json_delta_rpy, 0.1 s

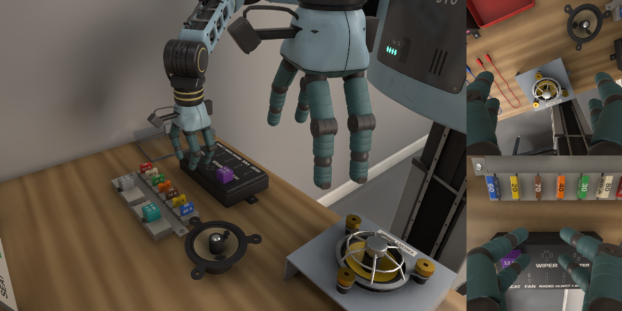R 470 -183 938, 0 -1 -100, 41 -91 1, 35, tips 19 -26 131, 19 26 131, -19 26 131, -19 -26 131. L 377 165 1156, 0 0 -100, 0 -100 0, 112, tips 19 66 131, 19 -66 131, -19 -66 131, -19 66 131. Base. Camera 536 451 1328, -21 -83 -52, -97 24 1

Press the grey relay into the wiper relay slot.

{"right": {"position": {"x": 22.6, "y": -6.1, "z": 0.1}}}
